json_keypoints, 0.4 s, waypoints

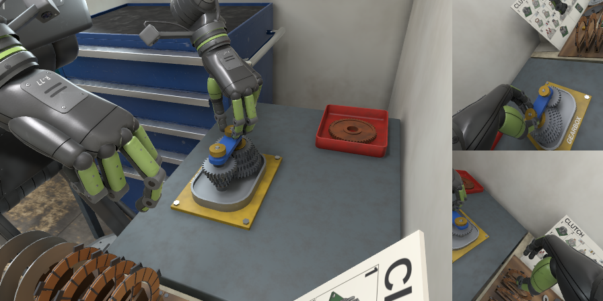R 433 -216 192, 0 1 -100, 98 17 1, 44, tips 15 17 125, 24 76 126, 6 76 125, -10 40 66, -22 39 60. L 441 61 111, -1 0 -100, -88 47 1, 18, tips 23 -30 124, 24 -64 125, 6 -62 124, -10 -42 56, -22 -42 51. Base. Camera 653 -393 410, -37 73 -57, 91 40 -8
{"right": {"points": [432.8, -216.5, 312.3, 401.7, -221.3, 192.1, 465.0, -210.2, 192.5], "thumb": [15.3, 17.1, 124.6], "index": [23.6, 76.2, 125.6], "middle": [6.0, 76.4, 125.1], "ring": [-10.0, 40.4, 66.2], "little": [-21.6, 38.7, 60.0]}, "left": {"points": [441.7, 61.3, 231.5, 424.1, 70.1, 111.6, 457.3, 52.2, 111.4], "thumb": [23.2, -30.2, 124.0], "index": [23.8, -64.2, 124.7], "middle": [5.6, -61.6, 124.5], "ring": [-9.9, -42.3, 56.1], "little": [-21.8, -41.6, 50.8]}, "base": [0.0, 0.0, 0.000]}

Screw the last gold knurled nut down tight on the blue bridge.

{"right": {"points": [431.8, -219.2, 312.3, 400.4, -223.9, 192.1, 464.2, -212.8, 192.5], "thumb": [15.6, 16.9, 124.6], "index": [23.5, 76.9, 125.5], "middle": [6.0, 77.2, 125.1], "ring": [-10.0, 40.4, 66.3], "little": [-21.3, 38.6, 60.0]}, "left": {"points": [441.7, 60.3, 231.3, 429.5, 64.2, 111.4, 451.1, 57.2, 111.1], "thumb": [12.2, -55.2, 114.0], "index": [21.7, -50.5, 120.7], "middle": [5.2, -51.7, 120.1], "ring": [-10.1, -42.8, 55.7], "little": [-21.1, -40.8, 51.4]}, "base": [0.1, -0.2, -0.001]}
